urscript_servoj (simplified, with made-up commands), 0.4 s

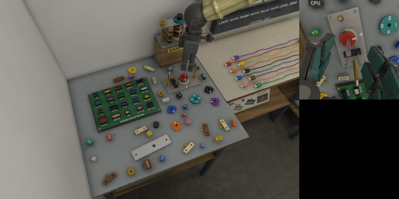R joints 132 39 27 103 -60 -55 1, 744 -327 963, 0 0 -100, -57 82 0, 56. Torso joints 658. Base. Camera 396 245 1679, 39 -38 -84, -71 -70 -2
servoj([2.3017, 0.6802, 0.4645, 1.7916, -1.0531, -0.9561, 0.0180])
rq_move(128)
set_torso([0.658])
set_base([0.000, 0.000, 0.0000])

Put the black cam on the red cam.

servoj([2.4187, 0.7696, 0.3672, 1.9597, -1.1319, -0.9326, 0.0707])
rq_move(127)
set_base([0.000, 0.000, 0.0001])
